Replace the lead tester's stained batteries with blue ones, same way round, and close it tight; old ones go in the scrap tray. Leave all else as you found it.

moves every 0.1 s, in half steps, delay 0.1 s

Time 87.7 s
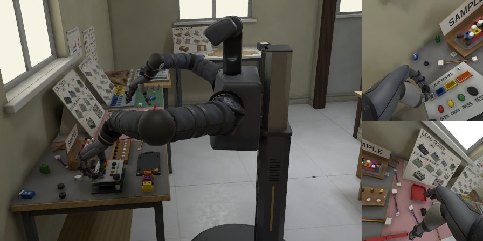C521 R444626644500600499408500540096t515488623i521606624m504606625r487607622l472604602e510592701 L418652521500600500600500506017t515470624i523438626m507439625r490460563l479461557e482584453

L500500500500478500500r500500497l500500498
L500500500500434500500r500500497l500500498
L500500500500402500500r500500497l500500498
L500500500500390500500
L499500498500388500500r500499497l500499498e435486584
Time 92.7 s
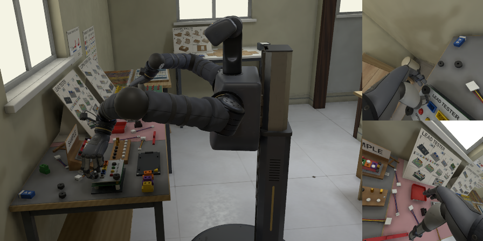C521 R444626644500600499408500540096t515488623i521606624m504606625r487607622l472604602e510593701 L418651521500600500549500587029t515475624i524432625m507431625r490460566l479461560e464576477

L502502499500610500500t500495500i500504500m500504500
L500504500500610500500i500505500m500505500e569544407
L500504500501602502500t500495500i500505500m500505500
L500502497501560502500t500498500i500504500m500505500
Lt500496499i500502499m500501499l500500499
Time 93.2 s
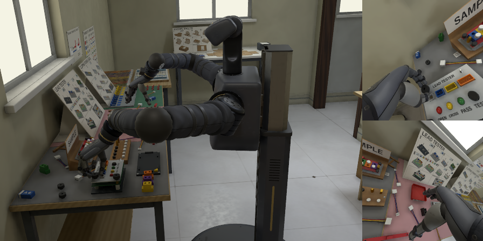C521 R444626643500600499408500540096t515488623i521606624m504606625r487607622l472604602e510592701 L418651521500600499600500509020t515471625i524436626m507436625r490460566l479461560e480583455

Lt500492497i499504498m499502498r500500498l500500498
Lt501489497i499506498m499503498r500500497l500500497
Lt501494498i499504499m500502499r500500497
Lt501494499r500500497l501500497
Li499505499r500500497
